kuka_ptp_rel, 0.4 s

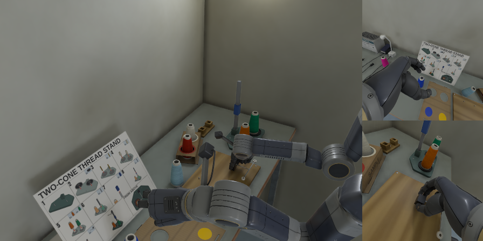R joints -13 23 -2 64 -39 -84 113, 539 -225 34, 27 0 -96, 0 -100 0, 22, tips 15 28 125, 23 65 125, 6 64 126, -10 40 66, -21 39 60. L joints -1 26 39 117 22 -95 22, 501 301 321, 42 -56 -71, -80 -60 0, 57, tips 15 -10 124, 24 -83 126, 6 -83 125, -10 -40 66, -22 -39 59. Torso joints 681. Base. Camera 178 720 865, 47 -71 -53, -84 -54 -2

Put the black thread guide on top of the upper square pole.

R: PTP_REL {A1 0.04, A2 -0.02, A3 0.01, A4 -0.04, A5 -0.01, A6 0.07, A7 0.00}
R: GRIP(5.2)
R: SET_thumb({thumb_x 0.6, thumb_y 8.1, thumb_z -2.5})
R: SET_index({index_x -0.3, index_y -2.8, index_z -1.1})
R: SET_middle({middle_x 0.1, middle_y -3.4, middle_z -2.3})
R: SET_little({little_x 0.0, little_y 0.0, little_z -1.2})
L: GRIP(57.6)
